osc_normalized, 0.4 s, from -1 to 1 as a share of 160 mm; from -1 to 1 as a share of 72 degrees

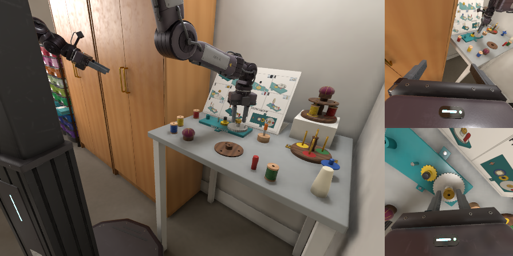R 460 -432 57, 0 0 -100, 42 -91 0, 37. L 373 195 226, 49 -72 -49, -80 -59 8, 110. Base. Camera -342 -481 347, 87 29 -40, 33 -94 5

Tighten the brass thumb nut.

[-0.002, -0.006, 0.001, 0.001, -0.005, 0.585, 0.32, 0.000, 0.000, 0.000, 0.000, 0.000, 0.000, -1.00, 0.000, 0.000, 0.000]
